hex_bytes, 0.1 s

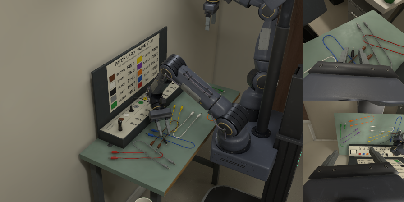R 319 646 1794, 0 100 0, -42 0 -91, 100. L 66 1056 1370, 23 65 -73, -95 0 -30, 32. Base. Camera 1110, 0 53 85, 100 0 0

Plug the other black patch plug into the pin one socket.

800800800800800800174800800800800800800B4D800800800
